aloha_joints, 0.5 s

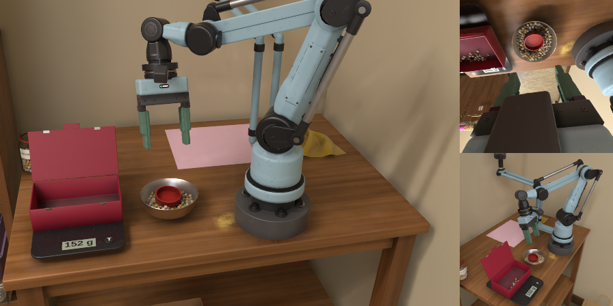R joints 35 -18 110 16 102 53, 208 -76 983, -2 34 -94, -100 -7 0, 68. Camera 335 819 1450, -24 -84 -48, -97 25 5
[0.610, -0.306, 1.914, 0.275, 1.785, 0.922, 0.72]

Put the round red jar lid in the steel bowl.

[0.611, -0.316, 1.882, 0.276, 1.787, 0.921, 0.72]
